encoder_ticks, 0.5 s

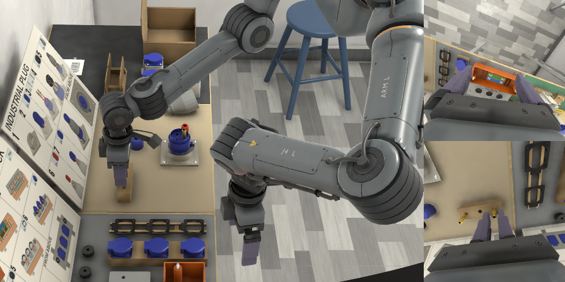R joints 18 -10 -18 56 15 -75 16, 495 -71 69, 0 0 -100, 18 98 0, 20. L joints 54 64 -91 122 -68 -31 142, 290 290 212, 0 0 -100, 0 100 0, 94. Torso joints 679. Base. Camera 573 1152 1271, -18 -73 -66, -98 21 3
2254,1931,1849,2681,2219,1189,2228,20,2657,2779,1013,3436,1279,1699,3660,94,679,0,0,2048

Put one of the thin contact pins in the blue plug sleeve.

2253,1931,1847,2682,2220,1189,2228,0,2657,2779,1013,3436,1279,1699,3660,94,679,0,0,2048
